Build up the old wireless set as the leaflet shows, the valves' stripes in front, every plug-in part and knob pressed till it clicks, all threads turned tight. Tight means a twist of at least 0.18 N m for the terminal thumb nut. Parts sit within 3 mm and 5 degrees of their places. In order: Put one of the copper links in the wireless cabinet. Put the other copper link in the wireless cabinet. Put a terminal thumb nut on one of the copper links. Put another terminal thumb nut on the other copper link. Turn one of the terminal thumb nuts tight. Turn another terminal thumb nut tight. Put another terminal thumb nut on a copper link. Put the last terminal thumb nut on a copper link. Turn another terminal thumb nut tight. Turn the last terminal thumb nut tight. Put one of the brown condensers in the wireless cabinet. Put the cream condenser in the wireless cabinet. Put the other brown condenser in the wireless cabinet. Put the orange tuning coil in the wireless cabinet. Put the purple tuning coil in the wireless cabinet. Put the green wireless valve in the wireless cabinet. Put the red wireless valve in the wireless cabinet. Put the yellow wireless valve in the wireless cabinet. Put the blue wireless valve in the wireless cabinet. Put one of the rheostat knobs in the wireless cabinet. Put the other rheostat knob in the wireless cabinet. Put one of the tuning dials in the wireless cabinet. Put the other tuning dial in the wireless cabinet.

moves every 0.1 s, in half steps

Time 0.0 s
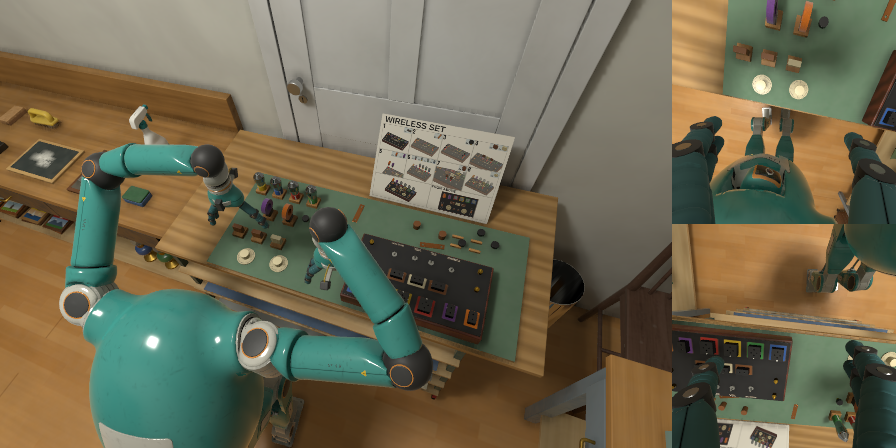C556 R483709347501600500402501518126t500425646i512574647m488574647e518686292 L416707392500600501598500481126t500575645i512426647m488426647e343662402

hold
R500494500 L500494500
R499482498e499482496 L499480498e505498507
R500466497503500500500e499464491 L500464497502500499500e507490507
R500450497e499456496 L500450497503500500500e507474503
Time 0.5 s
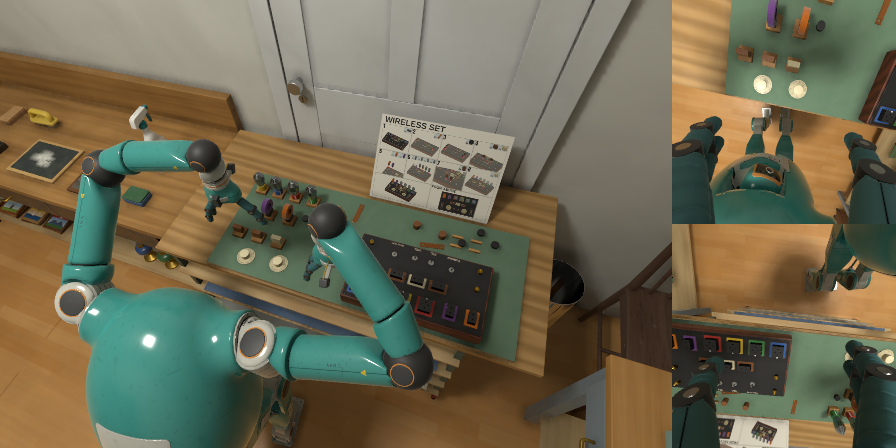C556 R483703346500600501402500518126t500425646i512574647m488574647e518682291 L416701392501600502598500481126t500575645i512426647m488426647e343661403

R499442496502500499500e501454504 L498442497503500500500e507466495
R499442498e498448501 L499440498e503460490
R499454498e499454498 L499452498e502462489
R499458498500500500500e500458497 L500458497e500462486
R500458500e500460497 L502458499e498460484
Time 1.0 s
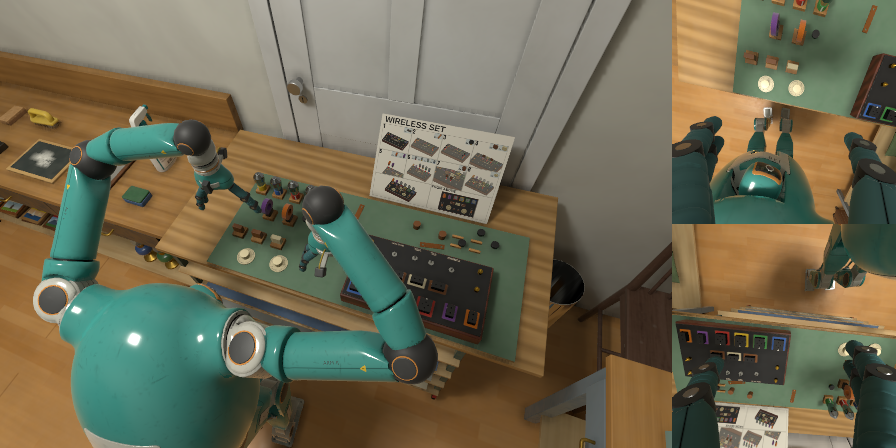C556 R483689346501600502402501518126t500425646i512574647m488574647e518670291 L416687391501600503598500481126t500575645i512426647m488426647e344650400

R500460500e499458498 L500460500e499462481
R501466502e499462498 L498468501e497468482
R501474504498500501500e498462497 L499478506e498478484
R500490507497500500500e497466495 L501494509497500500500e499492488
R502502506497500500500e499482498 L502506506496500501500
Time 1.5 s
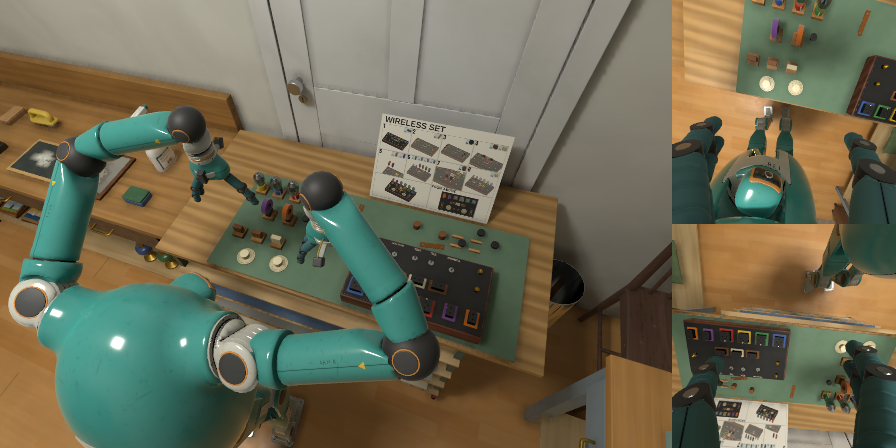C556 R483682346501600501402501518126t500425646i512574647m488574647e517659290 L416680392501600502598500481126t500575645i512426647m488426647e344643396

hold
hold
hold
hold
E492506
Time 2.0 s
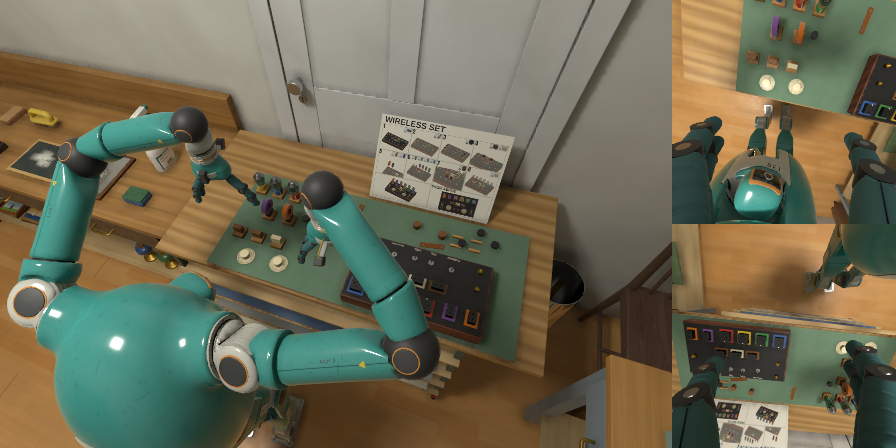C556 R483683347501600500402501518126t500425646i512574647m488574647e518659291 L416682392500600500598500481126t500575645i512426647m488426647e344644396

L500498500 E473520
E457533
E455535
hold
hold
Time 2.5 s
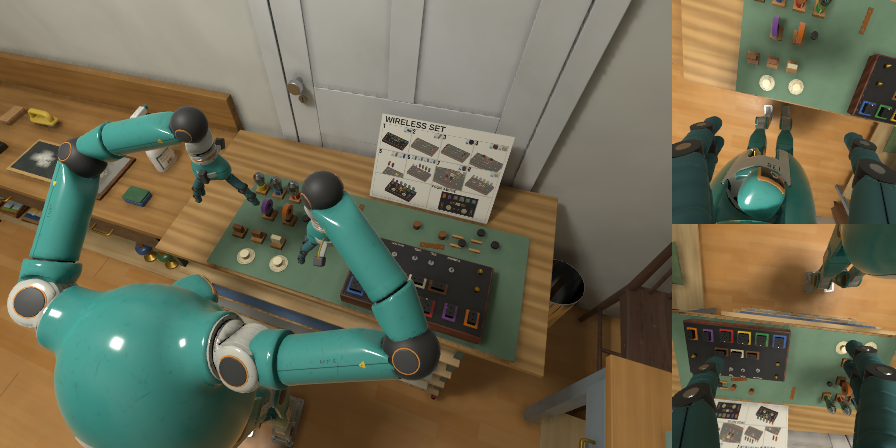C556 R483683347501600500402501518126t500425646i512574647m488574647e518659291 L416681392500600500598500481126t500575645i512426647m488426647e344644396

hold
hold
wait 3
E494500
E476500
E452500
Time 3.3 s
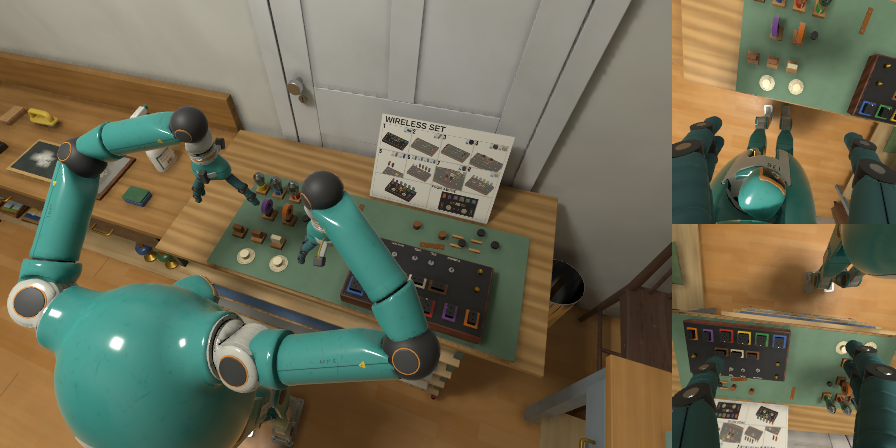C556 R483683347501600500402501518126t500425646i512574647m488574647e518659291 L416681392500600500598500481126t500575645i512426647m488426647e344644396

E437500
E443500
hold
hold
hold
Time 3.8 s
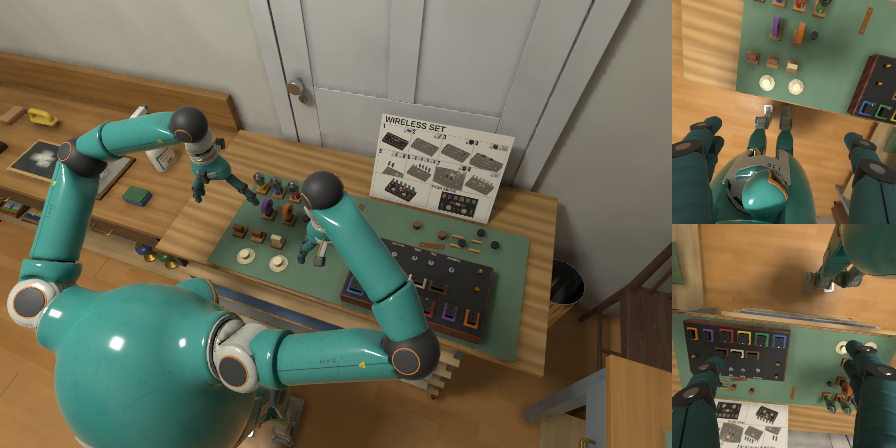C556 R483683347501600500402501518126t500425646i512574647m488574647e518659291 L416681392500600500598500481126t500575645i512426647m488426647e344644396

hold
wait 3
E505500
E522500
E549500
E581500
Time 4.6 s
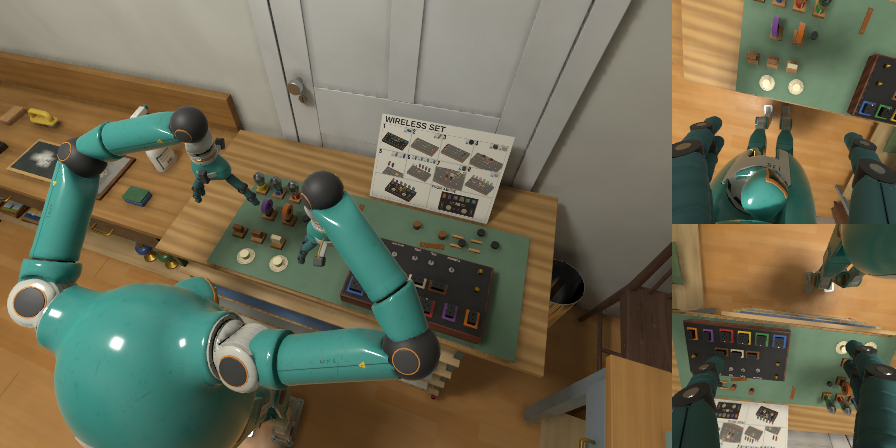C556 R483683347501600500402501518126t500425646i512574647m488574647e518659291 L416681392500600500598500481126t500575645i512426647m488426647e344644396

E611500
E636500
E653500
E661500
E659500
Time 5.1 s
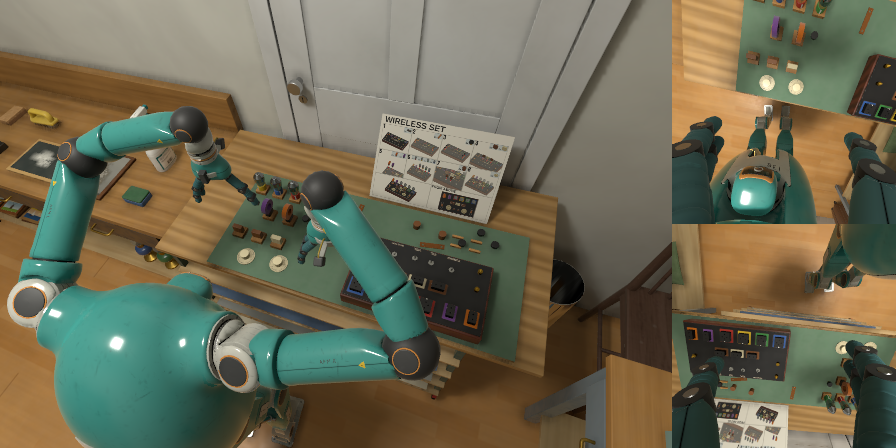C556 R483683347501600500402501518126t500425646i512574647m488574647e518659291 L416681392500600500598500481126t500575645i512426647m488426647e344644396

E648500
E630500
E604500
E572500
hold
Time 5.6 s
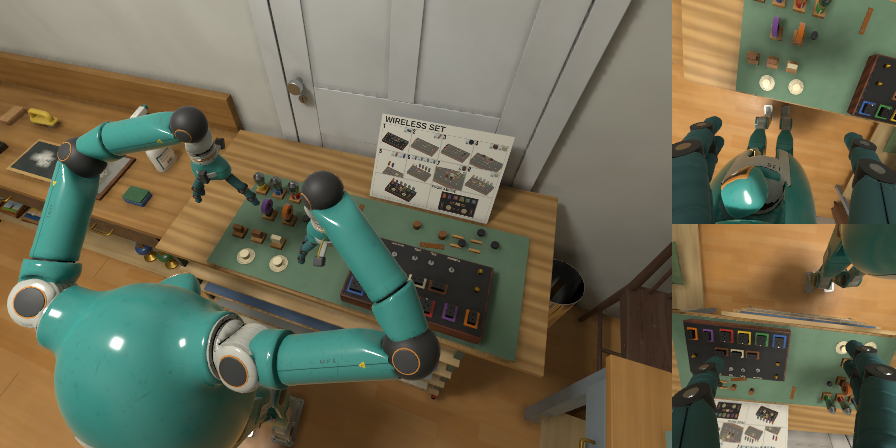C556 R483683347501600500402501518126t500425646i512574647m488574647e518659291 L416681392500600500598500481126t500575645i512426647m488426647e344644396

hold
hold
hold
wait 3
E495502
E474509
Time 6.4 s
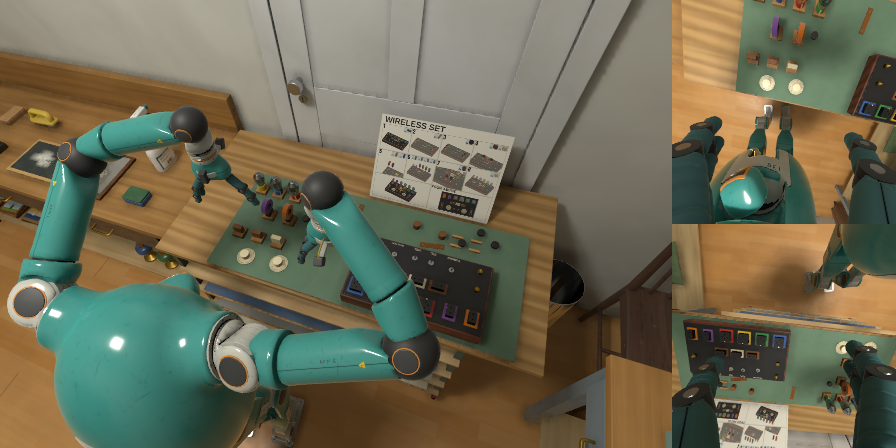C556 R483683347501600500402501518126t500425646i512574647m488574647e518659291 L416681392500600501598500481126t500575645i512426647m488426647e344644396

E442519
E410529
E392535
E393535
E414528
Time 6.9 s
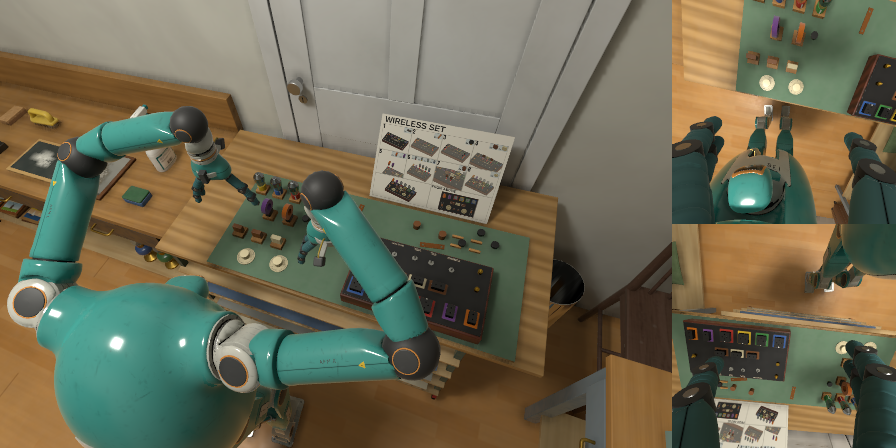C556 R483683347501600500402501518126t500425646i512574647m488574647e518659291 L416681392500600501598500481126t500575645i512426647m488426647e344644396

E448517
hold
hold
hold
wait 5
R500502502
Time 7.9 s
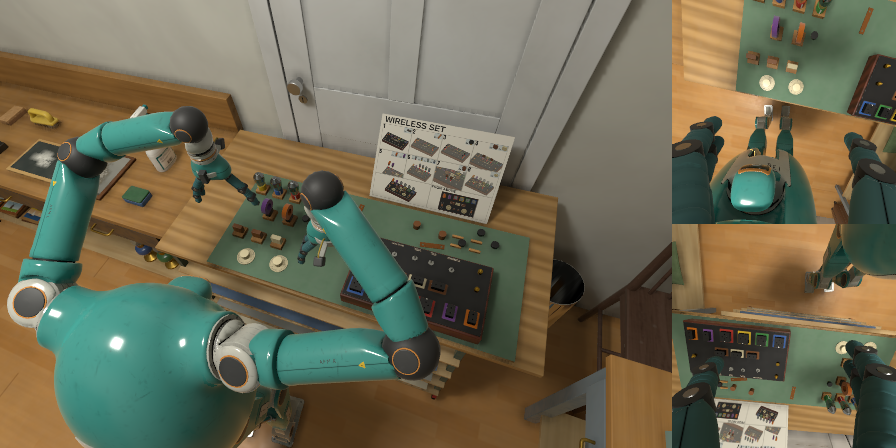C556 R483683347501600500402501518126t500425646i512574647m488574647e518659291 L416681392500600501598500481126t500575645i512426647m488426647e344643396

R500504502500500502500
R503504504
R503504504
R503506506500502502500
R503508506
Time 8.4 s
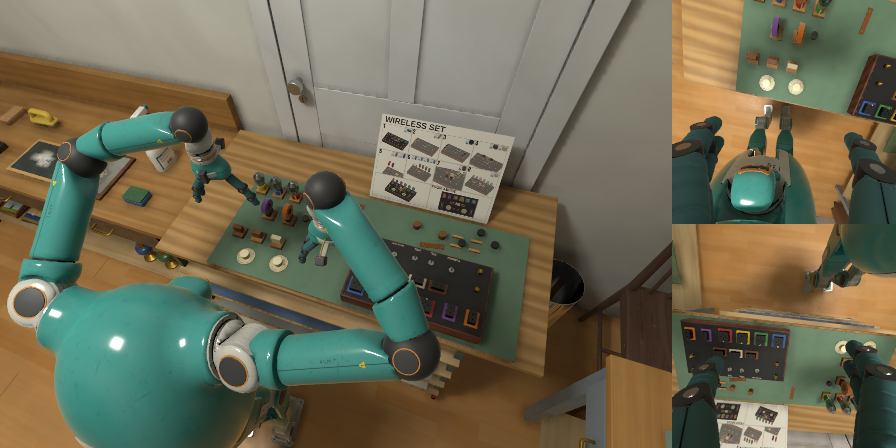C556 R484684348500600500402500518126t500425646i512574647m488574647e518659290 L416681392500600501598500481126t500575645i512426647m488426647e344643396

R503510507503500504500e504512501
R503510507503500504500e506516501
R504510509503500504500e505514503
R504512511501500506500e504510501
R502516512501498506500e505512503
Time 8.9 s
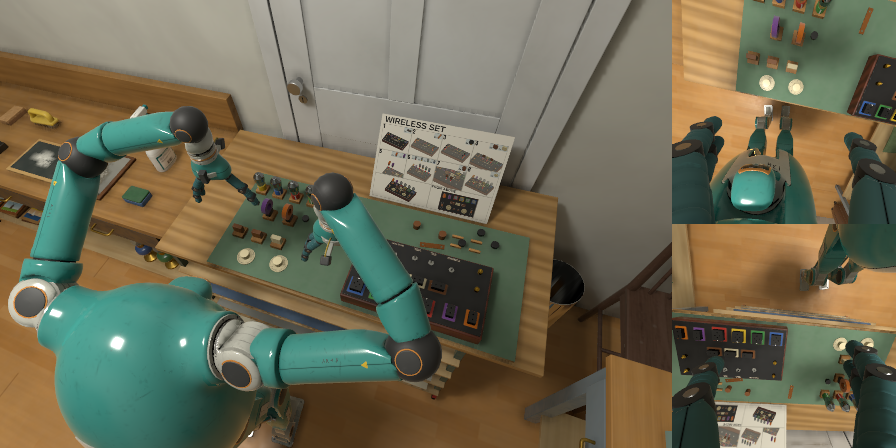C556 R484686350496600502402496519126t500425646i512574647m488574647e519663291 L416681392500600501598500481126t500575645i512426647m488426647e344644396

R503514514503498506500e505514503
R503518514503500506500e505516505
R501518516503498506500e505516507
R499516518503496506500e505514507
R498520521501498508500e505514513
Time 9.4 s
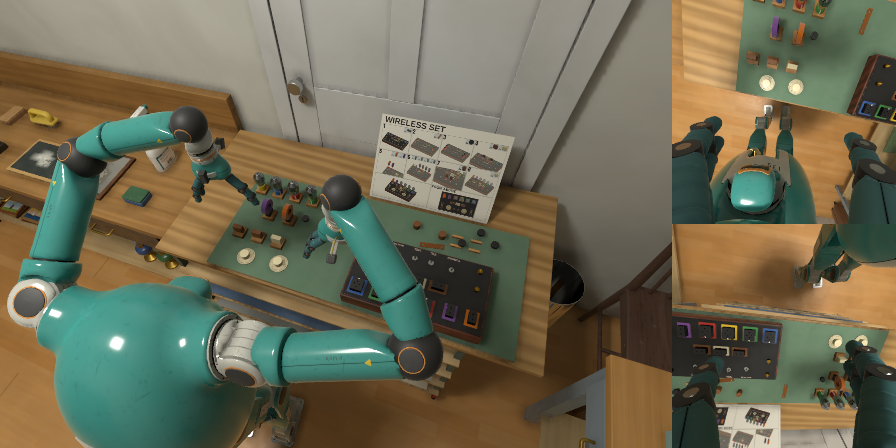C556 R485691354490599504402490516126t500425646i512574647m488574647e520666292 L416681392500600501598500481126t500575645i512426647m488426647e344643396

R496520523501498508500e507518513
R496520523501496508500e506518519
R494522523503494507500e504516520
R491522526503494506500e506518521
R489522529501492506500e505516528
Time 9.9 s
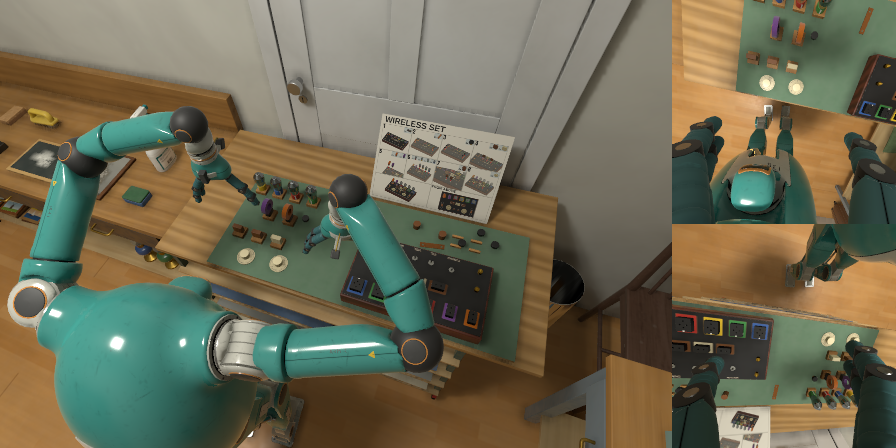C556 R483697361483598504402483512126t500425646i512574647m488574647e521671297 L416681392500600501598500481126t500575645i512426647m488426647e344644396

R486520531501492506500e505514528
R483522530501492506500e505514526
R481520530503490506500e503512528
R479520530503490504500e502508532
R479518530501490504500e500506535 Le500504502
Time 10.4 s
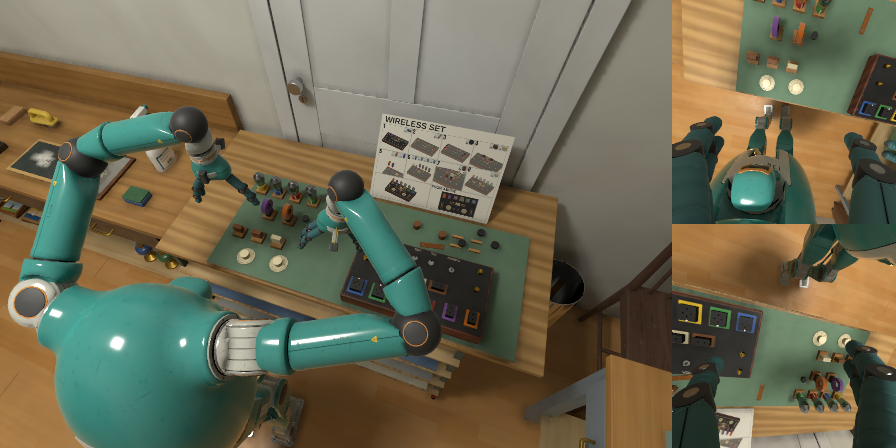C556 R478703369478598504403478504126t500425646i512574647m488574647e522674305 L416681392500600500598500481126t500575645i512426647m488426647e344644396

R477516531501488504500e498502535 Le500502500
R475516531502488502500e496494533
R475518529502488500500e496494533
R475514527500488500500e494490536
R475514527500488500500e494488534
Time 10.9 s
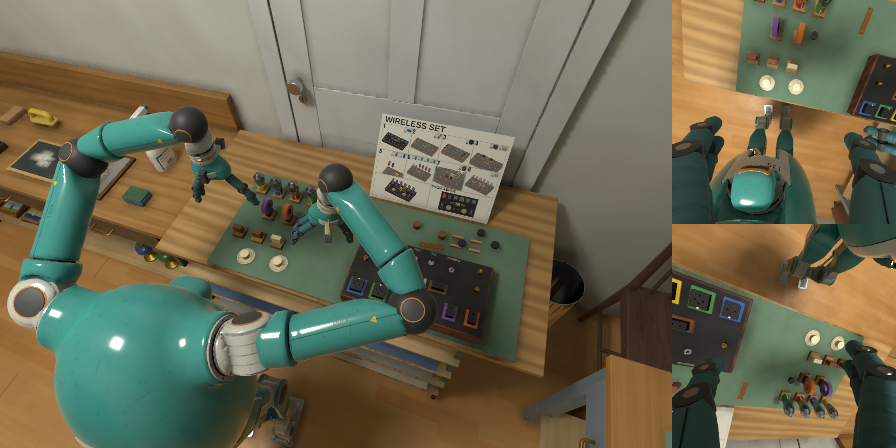C556 R472707377477597501403477492126t500425646i512574647m488574647e521673315 L416681392500600500598500481126t500575645i512426647m488426647e344644396

R476512525502490498500e493486530
R478510522501490496500e491482530
R479510520501490494500e489478530
R481508520501490494500e489478529
R483508517501490494500e488474525
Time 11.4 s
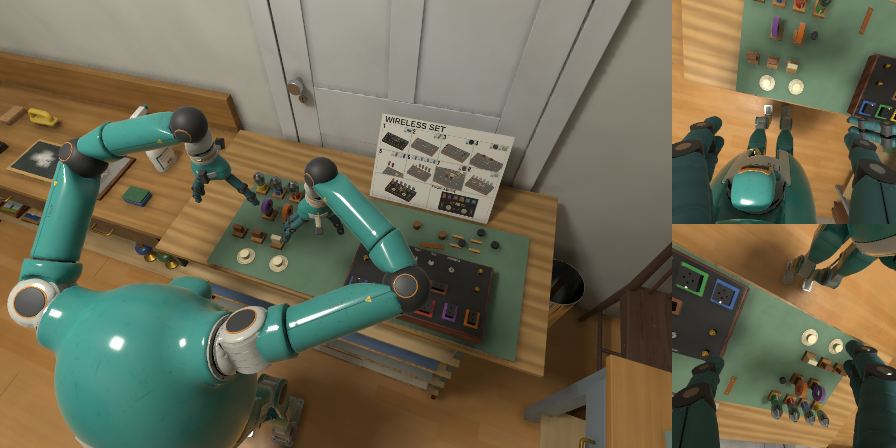C556 R466710383481598500403481483126t500425646i512574647m488574647e519668323 L416681392500600501598500481126t500575645i512426647m488426647e344644396

R486508515501490494500e490476520
R488506514501490494500e489474518
R490504512500492492500e489472516
R492504512500494492500e489476516
R494502511502494491500e488476514
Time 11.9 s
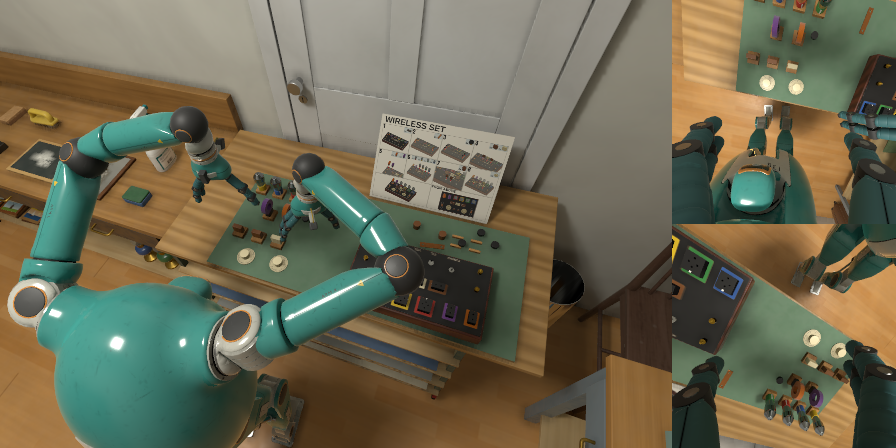C556 R463711386487599498404487475126t500425646i512574647m488574647e516661329 L416681392500600500598500481126t500575645i512426647m488426647e344644396

R498502509502494491500e490476510
R499502506500496492500e489476508
R501498508501496494500e489476506
R501498506501496494500e491480506
R501504504501496494500e491484508
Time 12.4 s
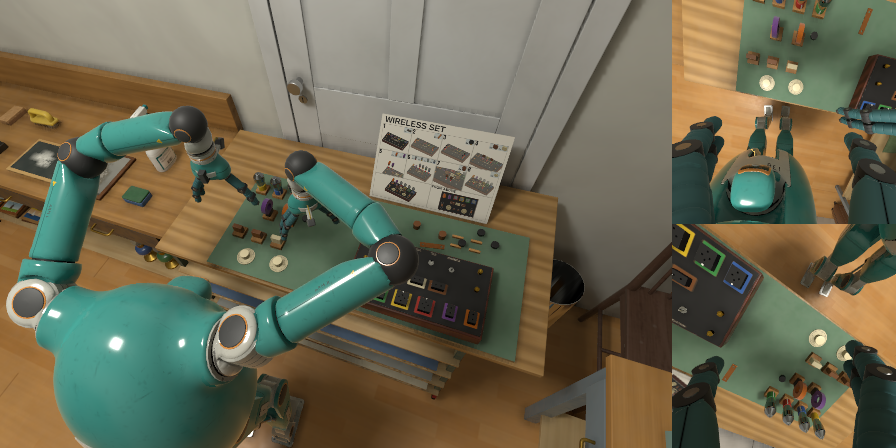C556 R463712389495600499405494470126t500425646i512574647m488574647e513655331 L416681392500600501598500481126t500575645i512426647m488426647e344644396

R503500506501498494500
R503498506501498496500e492482501
R502500502501498496500e494482499
R502498502501500496500e494488501
Re496494503
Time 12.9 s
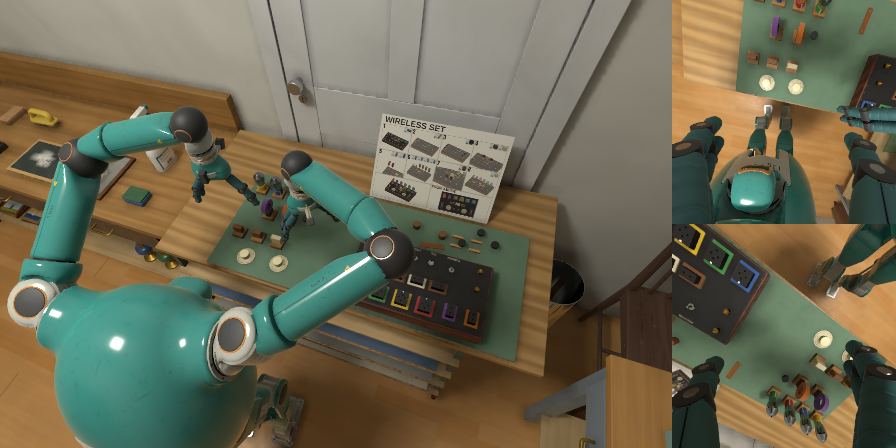C556 R464712389499600500405499469126t500425646i512574647m488574647e511651332 L416682392500600500598500481126t500575645i512426647m488426647e344645397

R502496502502500498500
hold
R500500500
hold
hold
R526506495t500501500i500499500m500499500 Lt500498500i500502500m500502500
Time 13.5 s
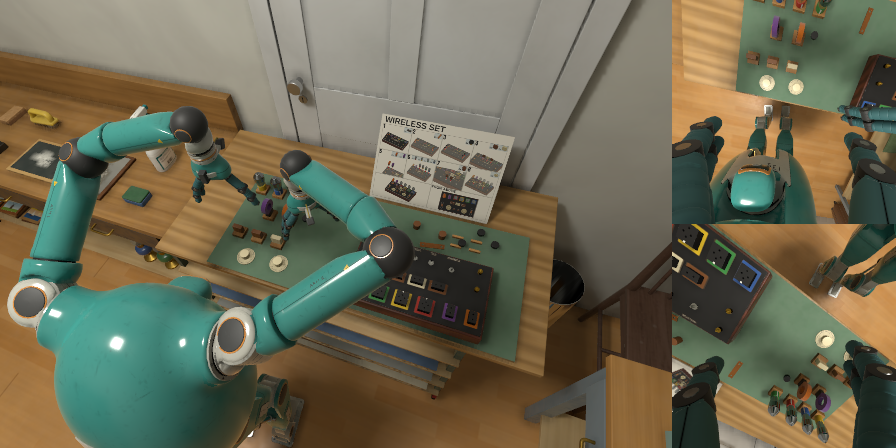C556 R464712390500600500405500469126t500425646i512574647m488574647e511650332 L416681392500600500598500481126t500575645i512426647m488426647e344644396

R549516491t500510500i500490500m500490500 Lt500490500i500510500m500510500
R553536488t500512500i500488500m500488500 Lt500488500i500512500m500512500
R541554490t500511500i500489500m500489500 Lt500489500i500511500m500511500
R524556496t500508499i500490499m500490499 Lt500492500i500511500m500511500
R510546500t500506500i500489500m500489500 Lt500494500i500511500m500511500
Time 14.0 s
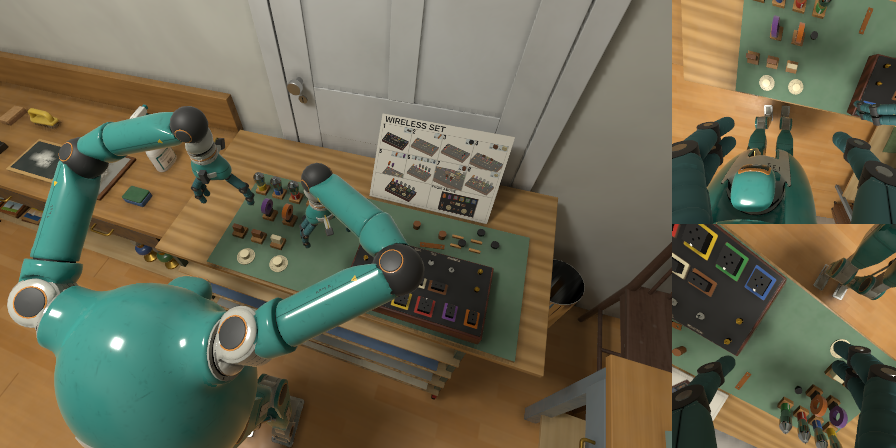C556 R474720388500600500405500469106t500438646i512561647m488561647e515655325 L416681392500600501598500481106t500562646i512439647m488439647e344644396

R504526499t500506500i500489500m500489500 Lt500495500i500511500m500511500
Rt500506500i500488500m500488500 Lt500494500i500511500m500511500
R500500500t500507500i500489500m500489500 Lt500493500i500511500m500511500
Rt500508500i500489500m500489500 Lt500492500i500511500m500511500
Rt500508500i500488500m500488500 Lt500492500i500511500m500511500
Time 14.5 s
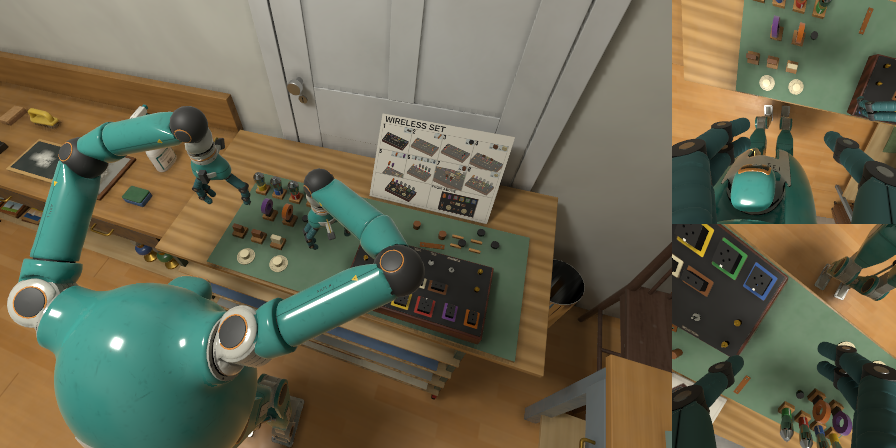C556 R475725388500600500405500469080t500447646i512544647m488544647e515656325 L416681392500600501598500481080t500553646i512456647m488456647e344644396

Rt500509500i500488500m500488500 Lt500491500i500512500m500512500
Rt500509500i500488500m500488500 Lt500491500i500512500m500512500 B500499499
Rt500509500i500495500m500495500 Lt500491500i500506500m500506500 B501497497
Rt500511500i500494500m500494500 Lt500490500i500506500m500506500 B503494495
Rt500512500 Lt500489500i500504500m500504500 B504490492
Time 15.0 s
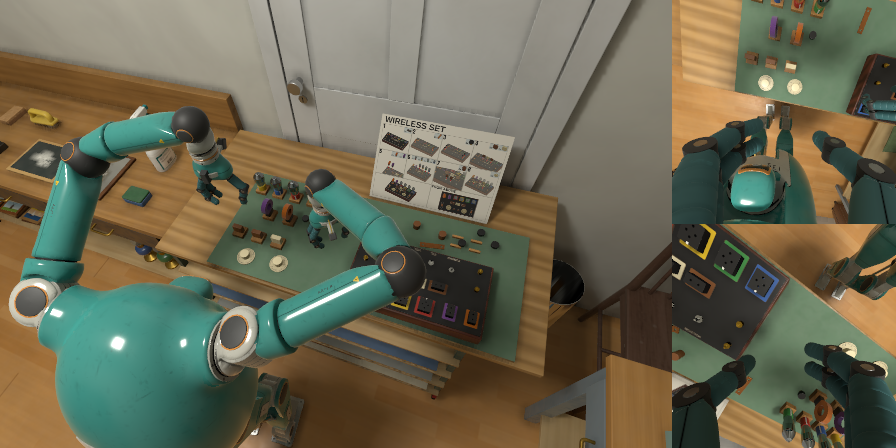C556 R476725387500600500405500469053t500460646i512530647m488530647e517656325 L417681392500600501598500480053t500540646i512470647m488470647e346644397

Rt500505500i500499500m500499500 Li500501500m500501500 B505487489
R502502500t500509498i500491498m500491498 Lt500491498i500509498m500509498 B506484486
Rt500505500i500499500m500499500 Lt500496500i500501500m500501500 B508481484
Rt500509498i500494499m500494499 Lt500492498i500506499m500506499 B509478482
Rt500501501i500503501m500503501 Lt500499500i500498500m500498500 B510475479
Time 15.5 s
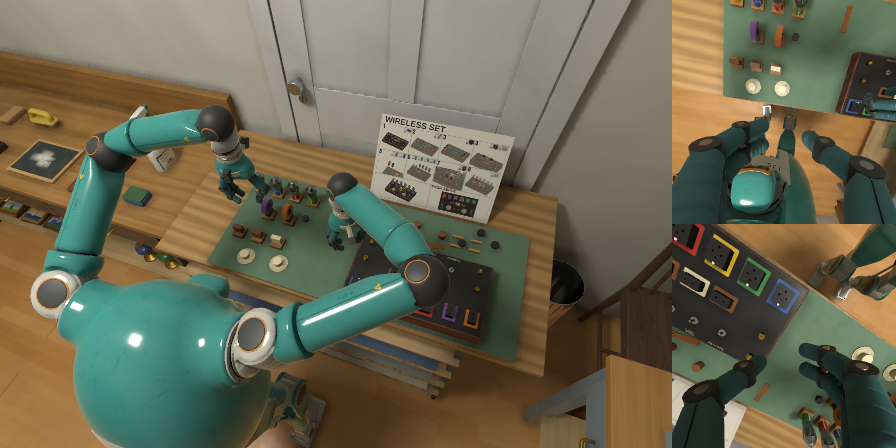C556 R491725384500600500403500475033t500474645i512524646m488524646e527656319 L432681392500600501597500475034t500527645i512476646m488476646e361644400

Li500498500m500498500 B510472477
B511470475
Rt500499500 B512469474
B513467472
B513465470
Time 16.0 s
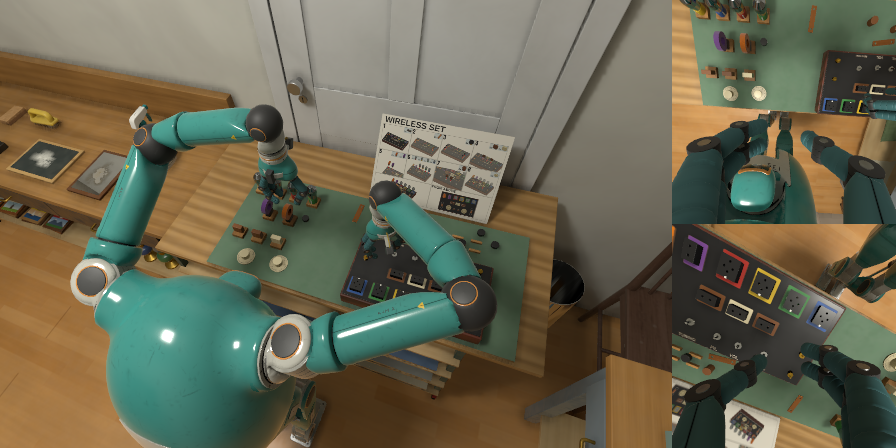C556 R515725376500600500401500484036t500473646i512526647m488526647e545656308 L458681389500600501594500466035t500527645i512475646m488475646e387644405

B513463469
B514462468
B515461467
B515460467
B515460467
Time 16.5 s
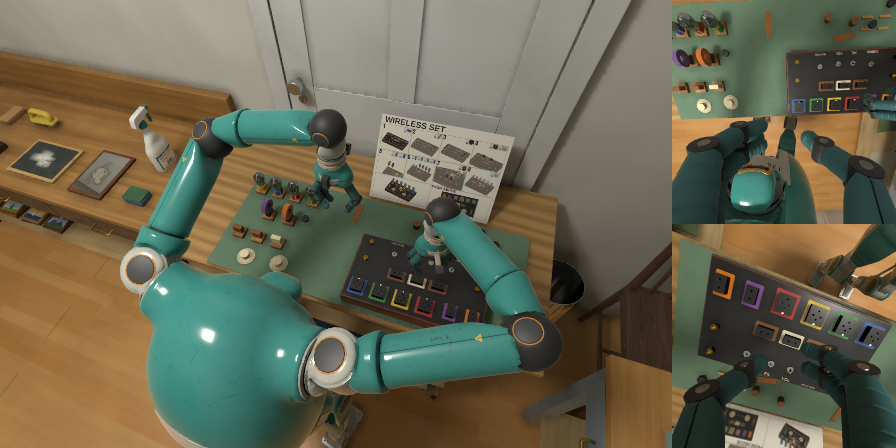C556 R544725362500600500400500496036t500473646i512526647m488526647e566656291 L489681382500600500589500455035t500527645i512474646m488474646e421644406

B515460466
B515460466
B514461467
B514461467
B514462468
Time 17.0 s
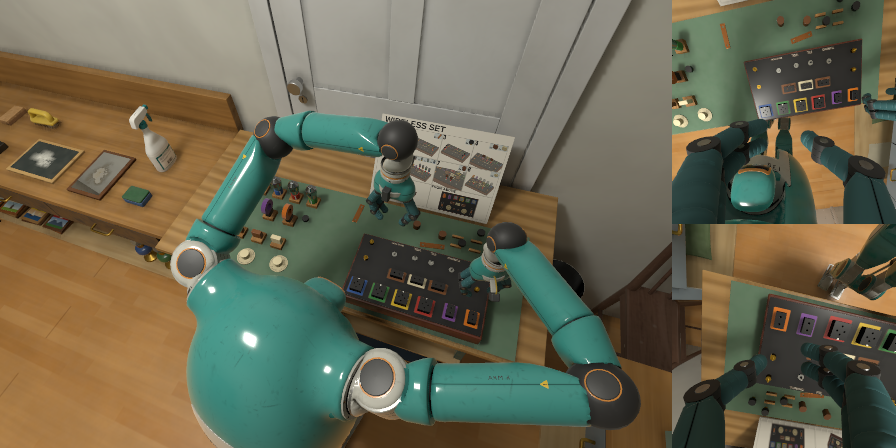C556 R573725344500600500400500509036t500473646i512526647m488526647e585656271 L521681371500600500583500444035t500527645i512474646m488474646e456644403

B514463470
B513464470
B512467472
B512469474
B512471475
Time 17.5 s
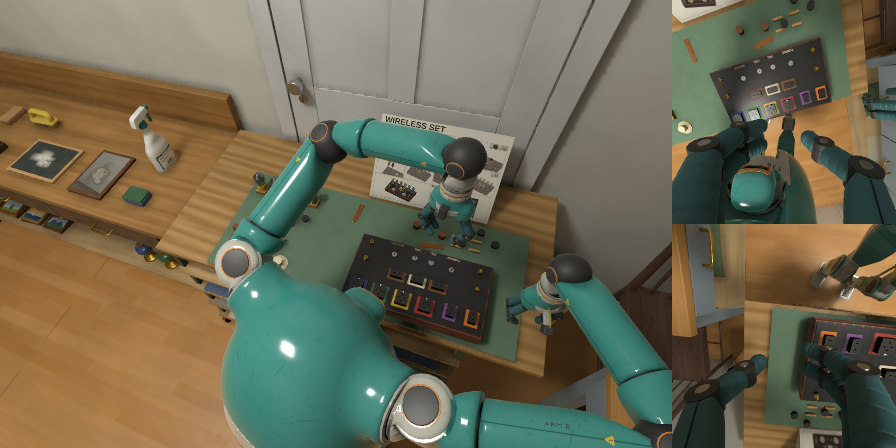C556 R594725327500600500402500519036t500473646i512526647m488526647e600656251 L545681359500600500577500436035t500527645i512474646m488474646e486644397

B511473477
B509476479
B508479482
B507481484
B506484487
